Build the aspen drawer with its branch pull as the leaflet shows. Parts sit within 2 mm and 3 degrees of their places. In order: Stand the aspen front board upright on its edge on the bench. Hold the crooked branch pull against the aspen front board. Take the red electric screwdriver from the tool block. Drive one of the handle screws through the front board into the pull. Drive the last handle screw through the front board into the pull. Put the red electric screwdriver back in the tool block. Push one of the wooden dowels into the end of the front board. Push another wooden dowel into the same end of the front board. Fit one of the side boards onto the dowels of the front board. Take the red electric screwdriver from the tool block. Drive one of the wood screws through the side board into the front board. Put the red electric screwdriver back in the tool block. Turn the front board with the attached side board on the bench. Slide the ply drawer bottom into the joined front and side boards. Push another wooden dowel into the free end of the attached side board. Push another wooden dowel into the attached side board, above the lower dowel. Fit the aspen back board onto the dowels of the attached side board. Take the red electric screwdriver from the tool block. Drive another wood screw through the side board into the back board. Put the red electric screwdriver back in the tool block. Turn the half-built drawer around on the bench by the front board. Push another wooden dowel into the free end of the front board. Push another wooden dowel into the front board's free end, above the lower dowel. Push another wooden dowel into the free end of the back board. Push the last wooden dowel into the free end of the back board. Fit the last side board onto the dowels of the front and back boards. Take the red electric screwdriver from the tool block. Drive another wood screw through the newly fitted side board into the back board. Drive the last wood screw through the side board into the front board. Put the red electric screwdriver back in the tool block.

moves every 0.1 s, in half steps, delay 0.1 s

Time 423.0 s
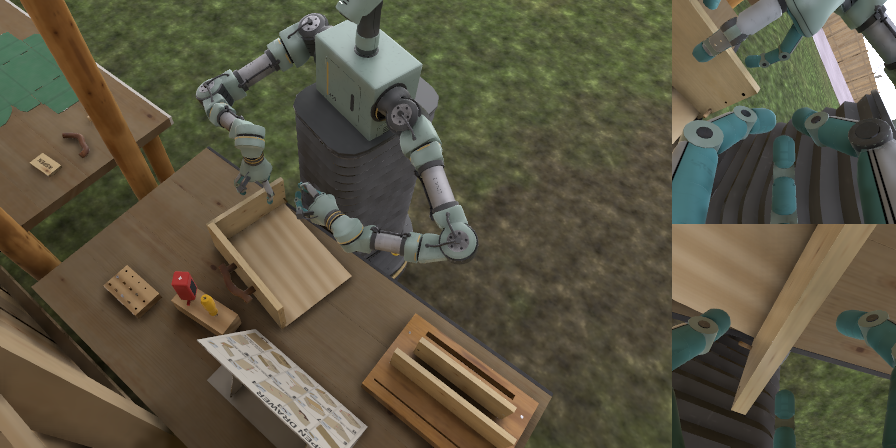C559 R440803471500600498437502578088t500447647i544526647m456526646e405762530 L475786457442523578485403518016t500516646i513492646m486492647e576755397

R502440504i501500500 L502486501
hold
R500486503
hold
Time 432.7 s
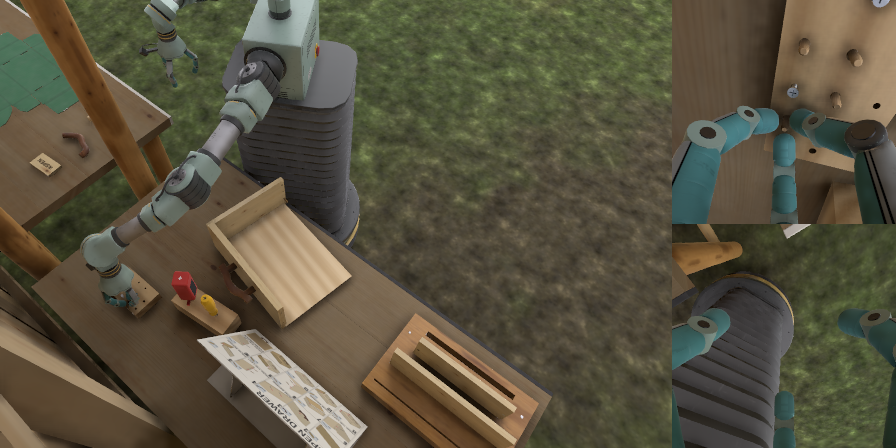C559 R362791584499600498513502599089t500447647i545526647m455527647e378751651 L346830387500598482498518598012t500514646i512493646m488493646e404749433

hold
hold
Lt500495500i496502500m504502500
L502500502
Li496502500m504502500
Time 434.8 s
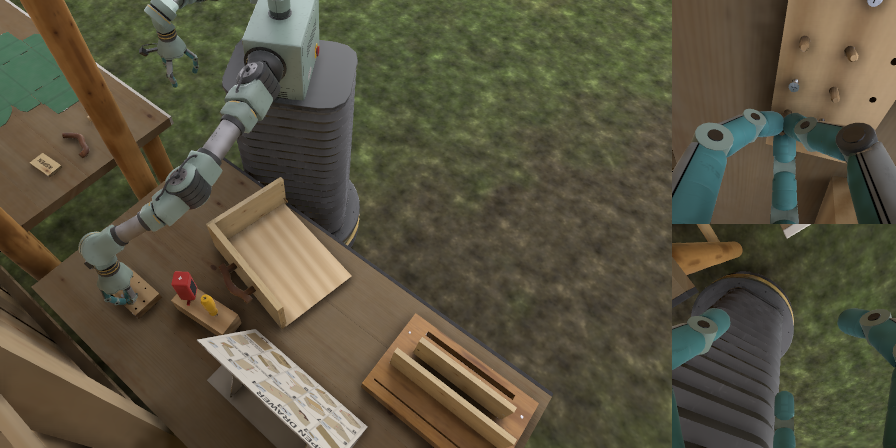C559 R362791584499600498513502599089t500447647i545526647m455527647e378751651 L346826387500598482498518598001t500508645i508496646m492496646e405748432

L499448541516504499500
L495452576528506497500
L495458607540508495500
L495464633550510493500
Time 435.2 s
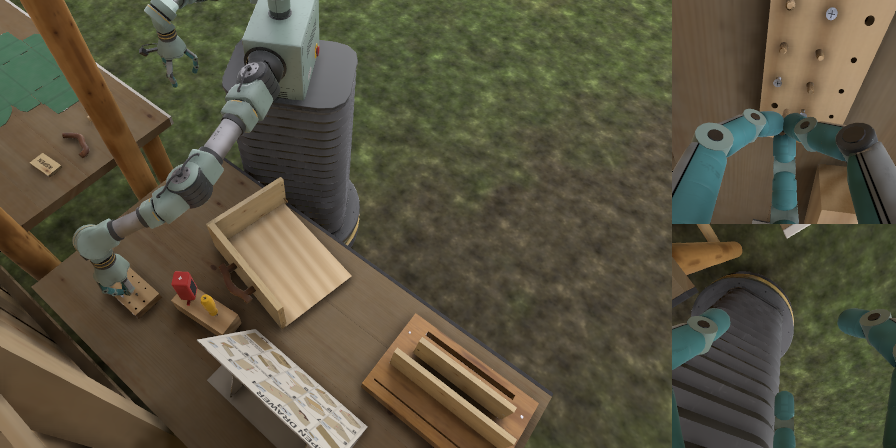C559 R362791584499600498513502599089t500447647i545526647m455527647e378751651 L346820393501599490500510599001t500507645i508496646m492496646e407745431

L496468647555512490500
L501466654557512490500
L506466655559512489500
L511462654559512489500
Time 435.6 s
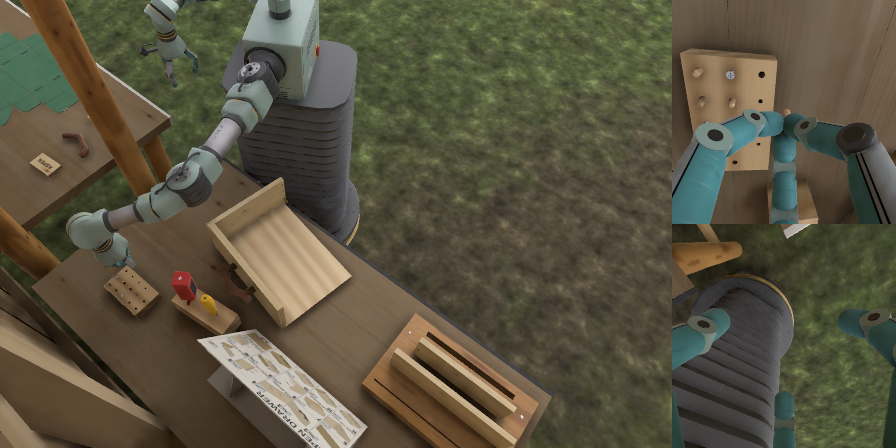C559 R362791584499600498513502599089t500447647i545526647m455527647e378751651 L345815415506598517505483598001t500507645i508496646m492496646e407743431

L517460653559510487500
L521458653561510487500
L525458652560510485500
L529456651560510485500
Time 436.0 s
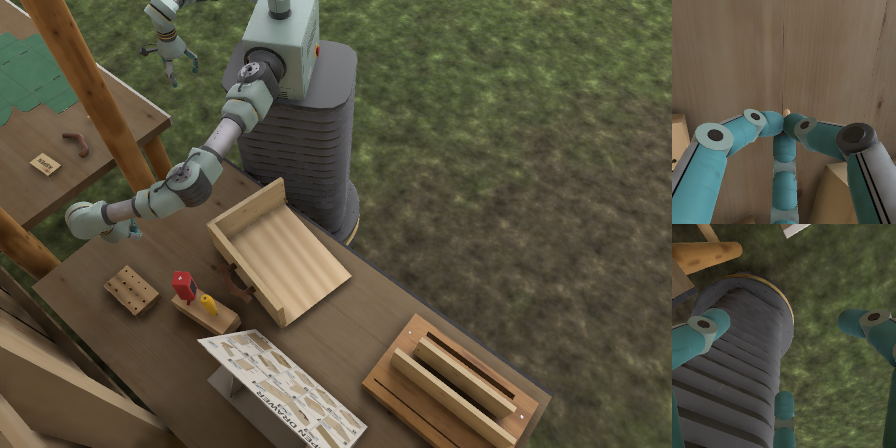C559 R362791584499600498513502599089t500447647i545526647m455527647e378751651 L347810439513588545509454588001t500507645i508496646m492496646e407743431

L531454651563510487500
L535450648563510487500
L538448646563510487500
L544446644563510487500
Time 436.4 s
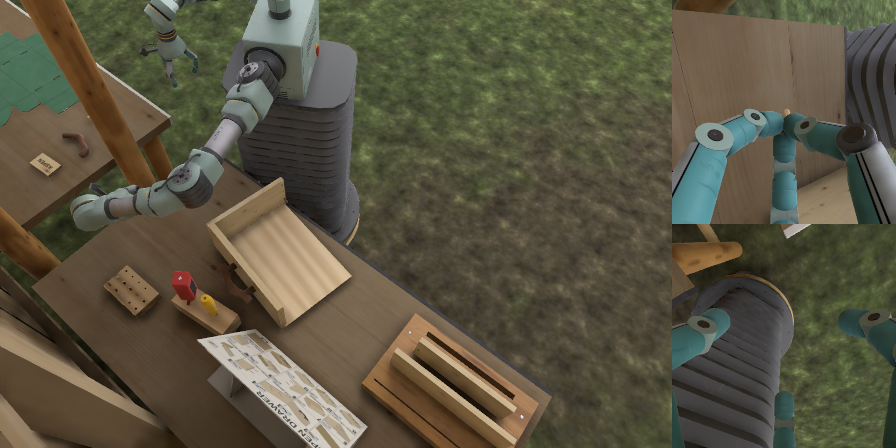C559 R362791584499600498513502599089t500447647i545526647m455527647e378751651 L352803462522569569509428569001t500507645i508496646m492496646e407745431

L548446644563510489500e502510500
L554444641563508489500
L557442638561508489500
L559440634559508491500
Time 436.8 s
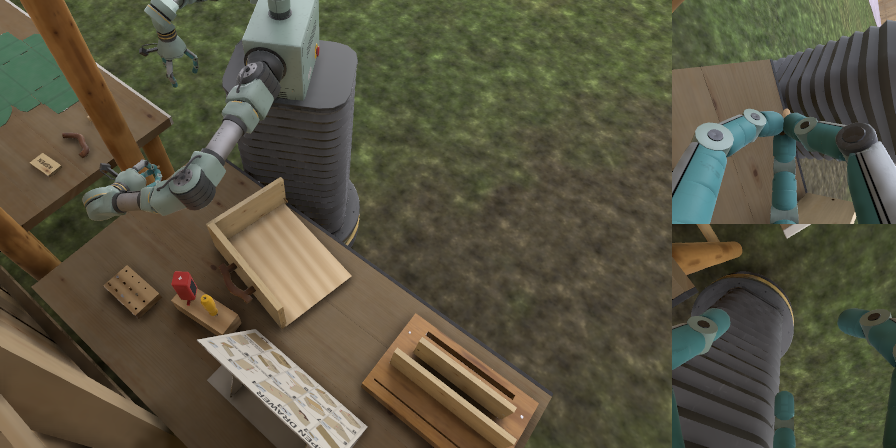C559 R362791584499600498512502599089t500447647i545526647m455527647e378751651 L358794483530543585507410543001t500507645i508496646m492496646e408746431

L559444626557508492500
L551452605548508493500
L543462580538506495500
L527474550
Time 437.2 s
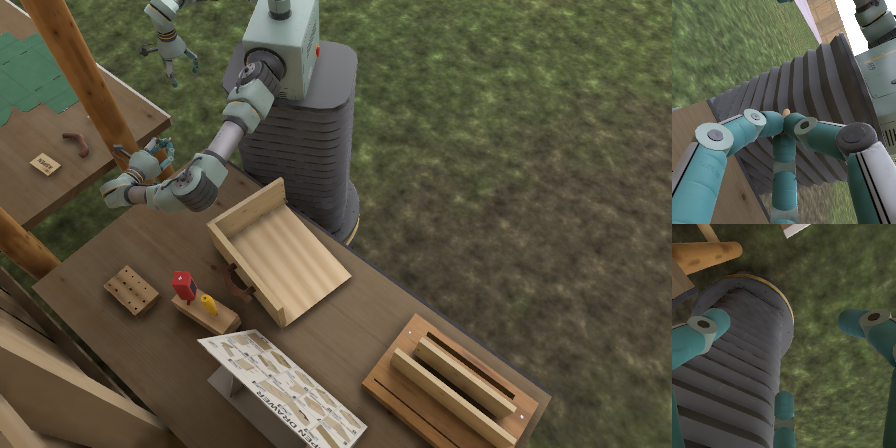C559 R362791584499600498513502599089t500447647i545526647m455527647e378751651 L367786502535516592504401516001t500507645i508496646m492496646e409748430

hold
hold
L505496505502500500500
hold
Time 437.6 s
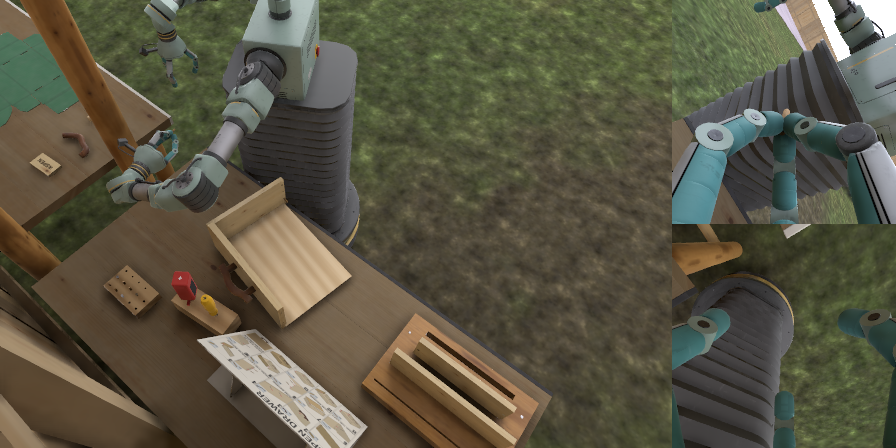C559 R362791584499600498513502599089t500447647i545526647m455527647e377751651 L369784506536509593503400509001t500507645i508496646m492496646e409749430

hold
B500500501
B498501508
B494502520
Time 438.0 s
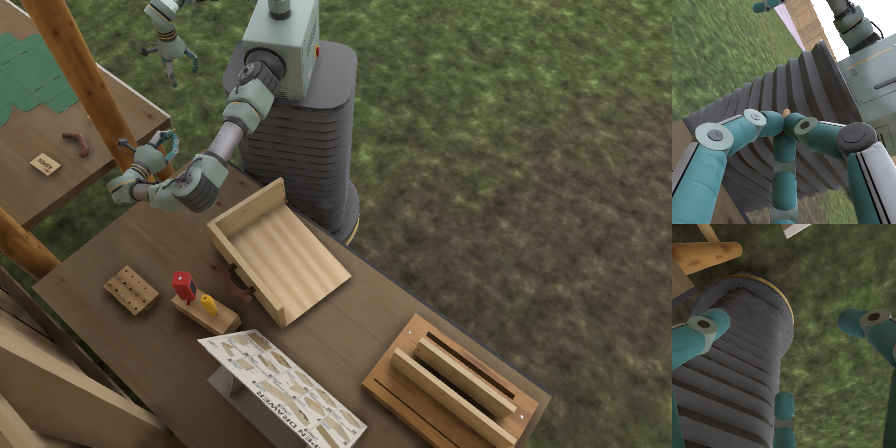C559 R362791584499600498512502599089t500447647i545526647m455527647e377751651 L369784506536509593503400508001t500507645i508496646m492496646e409749430

B490503536
B486504551
B482505563
B479505572
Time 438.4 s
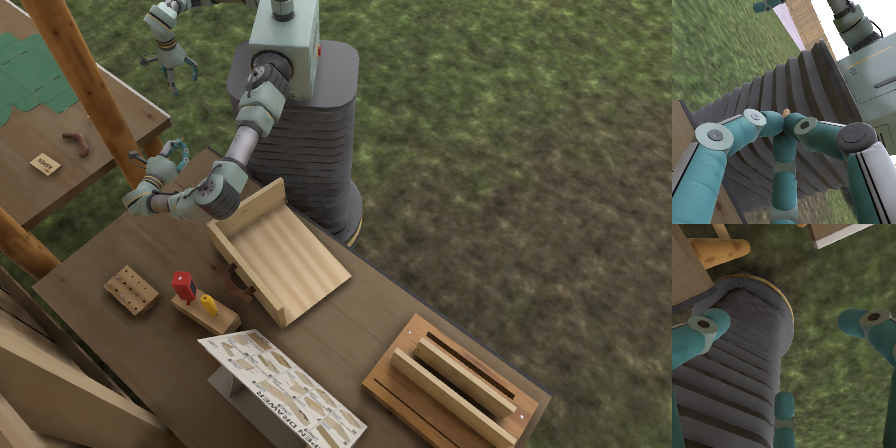C559 R364791571499600498502502600089t500447647i545526647m455527647e373751642 L380784494526509596502400509001t500507645i508496646m492496646e425749425

B477505577
B477505580
B477506579
B479505575
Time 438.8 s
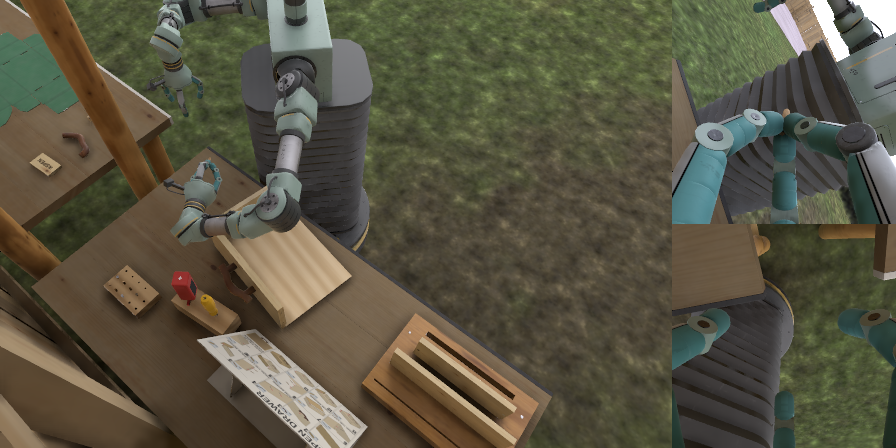C559 R374790547499600498480502598089t500447647i545526647m455527647e368751618 L406784475505509600501400509001t500507645i508496646m492496646e463749416

B481505567
B484504556
B488504543
B492502528
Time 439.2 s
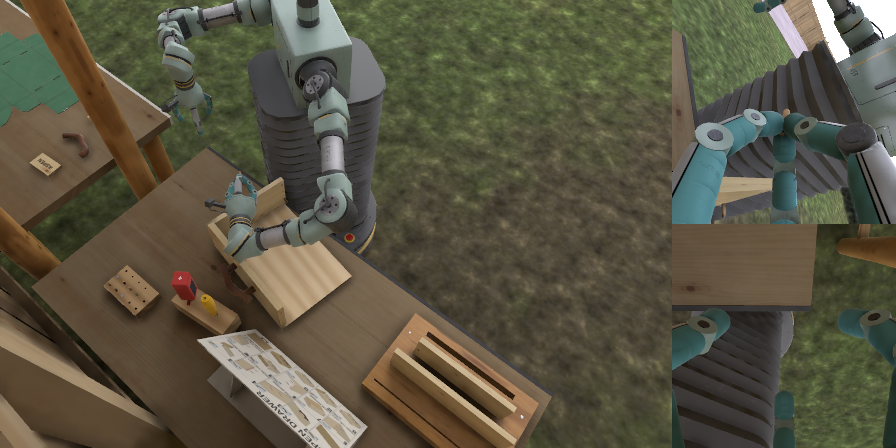C559 R386790528500600498463502593089t500447647i545526647m455527647e367751596 L430784463487509599499400509001t500507645i508496646m492496646e499749416

B497501514
Li491505495m511504494 B498502510
B497504519
B493507535
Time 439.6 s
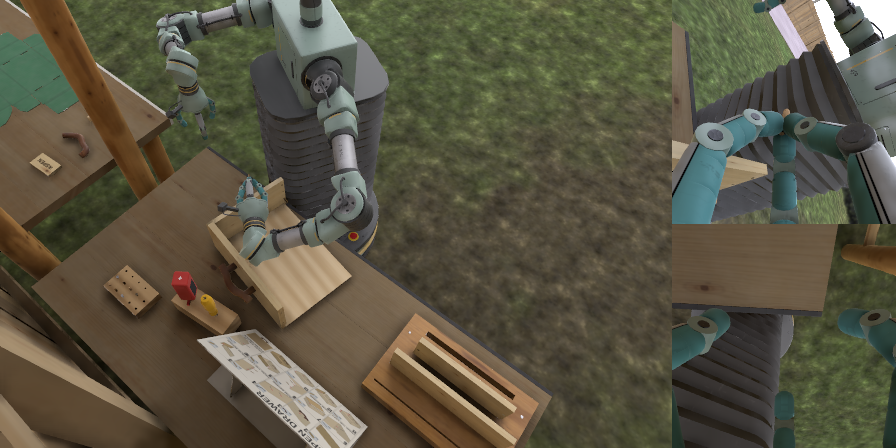C559 R389791524500600498459502591089t500447647i545526647m455527647e368751590 L436784461482509598498400509001t500507645i508496646m492495646e509749417

B489510550
B486514562
B484515572
B484516578
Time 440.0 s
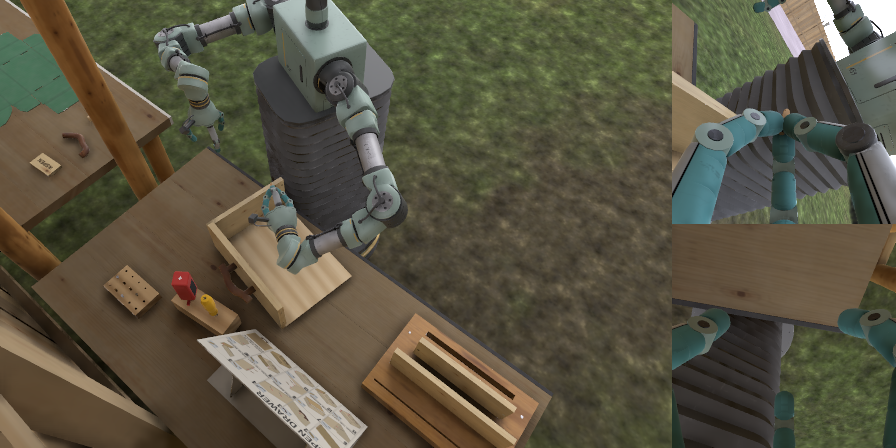C559 R401791508500600498446502584089t500447647i545526647m455527647e370750572 L457784452468509594497400508001t500507645i508496646m492495646e532749419

B483516580
B483516578
B484515574
B486513566
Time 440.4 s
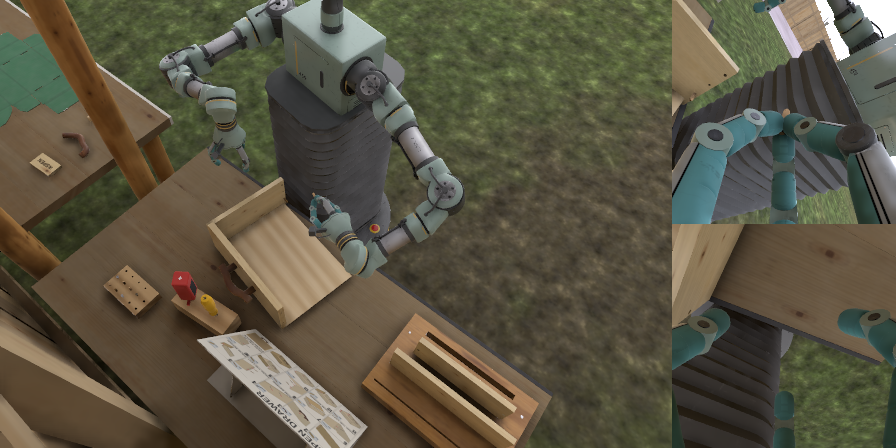C559 R423791487501600498429502571089t500447647i545526647m455527647e379751544 L490784445449509585495400507001t500507645i508496646m492495646e570749429

Li490504495m510506494 B488511556
B491509543
B494506528
B498503512
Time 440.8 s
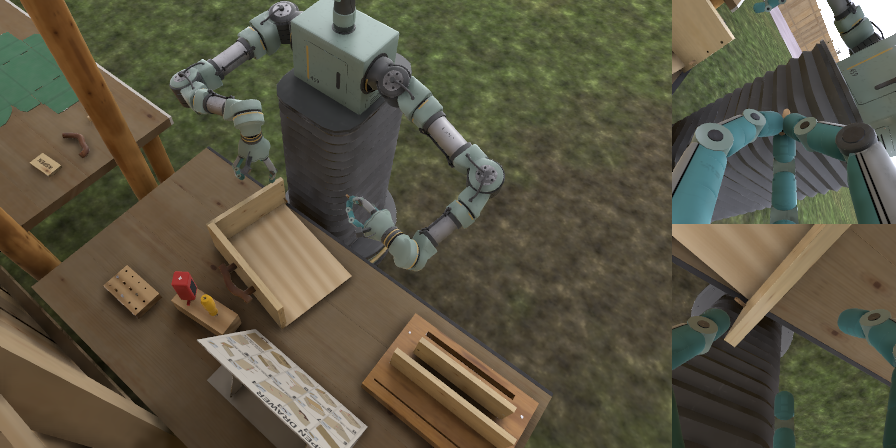C559 R441790477501600498420502559089t500447647i545526647m455527647e389751525 L513784445436509577495400507001t500507645i508496646m492496646e597749442

hold
hold
hold
hold
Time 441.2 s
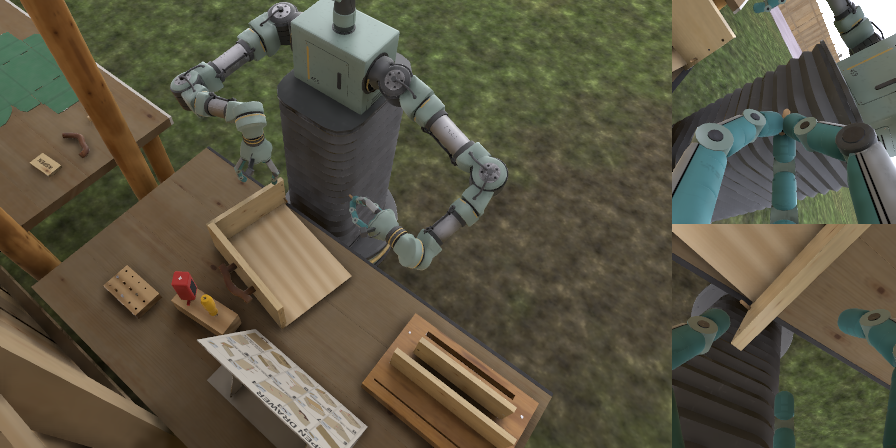C559 R441791476501600498419502559089t500447647i545526647m455527647e391751522 L514784445436509576494400507001t500507645i508496646m492496646e600749444

hold
R500504497500506500500 L488504510
R497514490500516500500 L465514518
R497528477501528502500 L434530533
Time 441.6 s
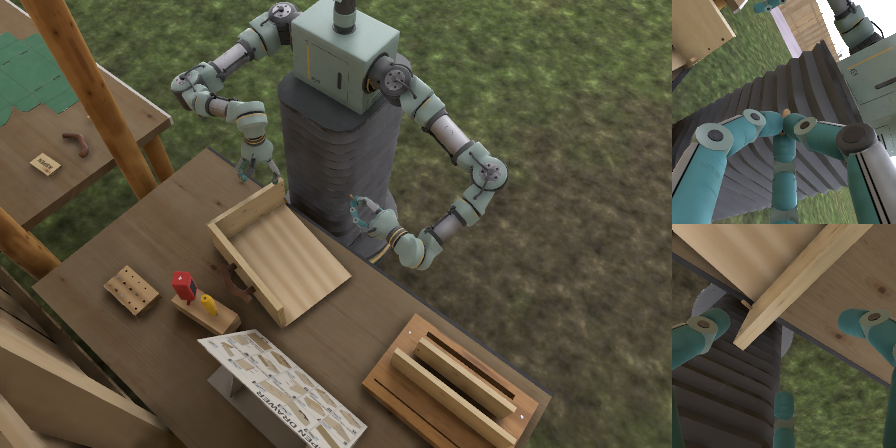C559 R442791476501600498420502559089t500447647i545526647m455527647e391751522 L514784446436509576494400507001t500507645i508496646m492496646e600749444

R498536468503538500500 L410544544
R499536467503538500500 L390554555
R499530473501532502500 L380560561
R499518483501520502500 L375564565500500500500
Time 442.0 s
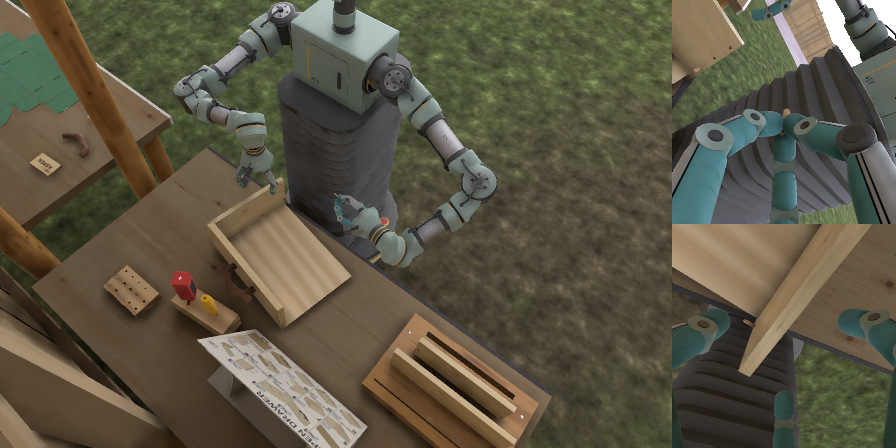C559 R442796471500600500431500573089t500447647i545526647m455527647e393753520 L501791451436509576494400507001t500507645i508496646m492496646e594754441

L372564565i490505494m511504494e406568470
L371566566
L374564563
R500498503 L385560562
